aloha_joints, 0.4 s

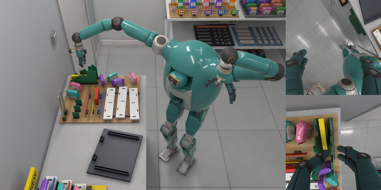R joints 86 101 -114 56 126 -71 104, 313 -735 152, 1 0 -100, -77 -63 -1, 18, tips 0 -18 145, 12 17 146, -12 17 146. L joints 169 90 -118 101 -45 115 -48, 279 323 522, 0 0 -100, 0 -100 0, 126, tips 0 75 145, 12 -74 147, -12 -74 147. Torso joints 486. Base. Camera 1254 683 1543, -52 -45 -73, -65 76 -1
[2.944, 1.573, -2.065, 1.760, -0.786, 2.010, -0.831, 1.00, 0.000, 0.075, 0.145, 0.012, -0.074, 0.147, -0.012, -0.074, 0.147, 1.507, 1.765, -1.982, 0.985, 2.191, -1.234, 1.816, 0.15, 0.000, -0.018, 0.145, 0.012, 0.017, 0.146, -0.012, 0.017, 0.146, 0.486, 0.000, 0.000, 0.000]

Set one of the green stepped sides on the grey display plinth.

[2.944, 1.573, -2.065, 1.760, -0.786, 2.011, -0.831, 1.00, 0.000, 0.075, 0.145, 0.012, -0.074, 0.147, -0.012, -0.074, 0.147, 1.497, 1.768, -1.983, 1.010, 2.189, -1.212, 1.828, 0.15, 0.000, -0.018, 0.146, 0.012, 0.018, 0.147, -0.012, 0.018, 0.147, 0.486, 0.000, 0.000, 0.000]
